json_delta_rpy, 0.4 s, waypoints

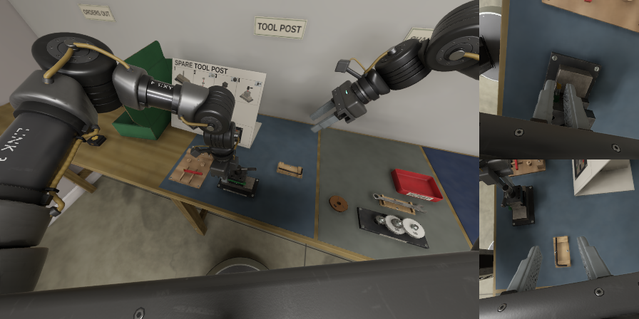R 506 -269 244, 17 55 -82, 96 -30 0, 50. L 442 20 63, 0 0 -100, 93 -36 0, 15. Base. Head -4 51. Camera 126 -6 558, 62 -5 -78, -8 -100 0

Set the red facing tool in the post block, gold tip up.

{"right": {"position": {"x": -0.1, "y": 0.2, "z": 0.1}}, "left": {"position": {"x": 4.2, "y": 14.4, "z": 19.7}, "rotation": {"roll": 0.0, "pitch": 0.0, "yaw": 0.5}}, "base": {"forward": -0.1, "left": 0.0, "turn_left": 0.0}, "head": {"pan": -0.1, "tilt": 0.0}}
